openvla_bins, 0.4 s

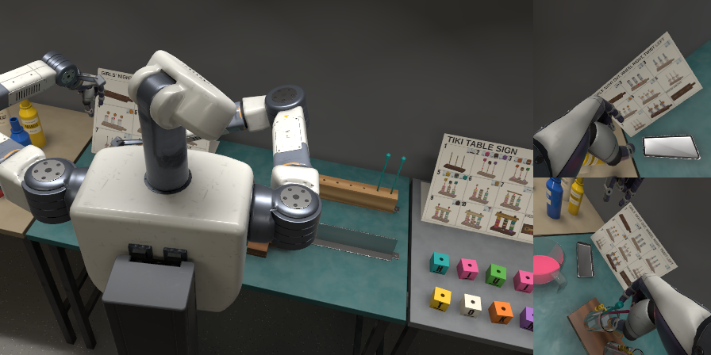R -305 -28 1454, -2 74 67, -21 -66 72, 17, tips 15 24 124, 15 69 125, 7 43 68, -10 42 60, -22 40 55. L -507 -210 1523, -7 70 71, -24 68 -70, 27, tips 15 -18 124, 15 -76 126, 7 -44 74, -10 -40 66, -21 -39 59. Base. Camera 1281, 7 -70 -71

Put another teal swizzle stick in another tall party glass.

140 113 116 128 128 128 45 128 128 128 128 128 128 128 128 129 128 128 131 128 128 129 128 128 128 128 128 128 71 128 128 128 128 128 128 128 128 128 128 128 128 128 128 128 128 128 128
